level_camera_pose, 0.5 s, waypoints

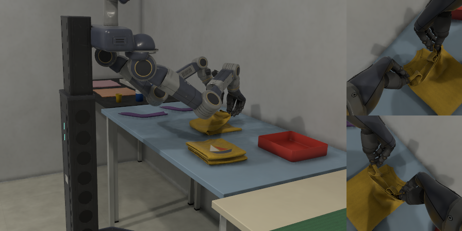R 286 466 1877, -21 98 -3, 65 17 74, 0, tips 15 40 125, 21 52 126, 4 50 125, -13 47 122, -27 49 109. L 223 467 1999, -15 98 -16, -98 -17 -14, 0, tips 16 -40 125, 22 -52 126, 5 -52 124, -12 -47 121, -27 -49 110. Base. Camera 564, 1 25 97, 100 -2 0
R571616719479598497565517574000t500500500i500500500m500500500r500500500l500500500 L556617750485598484402483486000t500500500i500500500m500500500r500500500l500500500 B500500500

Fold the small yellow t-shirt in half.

R577626722475596493565522573000t504536482i498479490m501492496 L561626753480597484404478486000t503464482i496522490m500507496r500499500
